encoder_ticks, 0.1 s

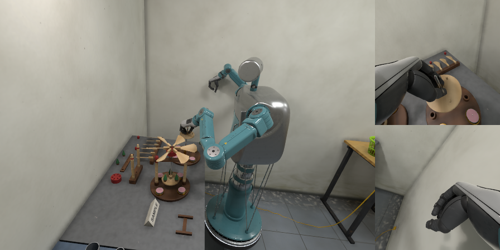R joints -50 60 98 131 80 -98 30, 270 -521 325, 0 0 -100, 90 -43 0, 6, tips 13 17 124, 20 36 109, 5 38 107. L joints 62 37 -62 132 39 -83 86, 432 45 196, -2 -41 -91, -100 5 0, 8, tips 16 -34 124, 22 -56 125, 5 -56 125. Torso joints 310. Base. Camera 382 1142 784, 4 -90 -44, -99 -8 7
1481,2726,3162,3543,2961,938,2390,6,13,17,124,20,36,109,5,38,107,2758,2474,1339,3553,2489,1104,3026,8,16,-34,124,22,-56,125,5,-56,125,310,0,0,2048

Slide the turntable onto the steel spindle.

1481,2727,3163,3542,2961,937,2391,6,13,17,124,20,36,109,5,38,107,2712,2486,1303,3533,2426,1162,3027,0,17,-42,122,21,-51,123,4,-55,124,310,0,0,2048
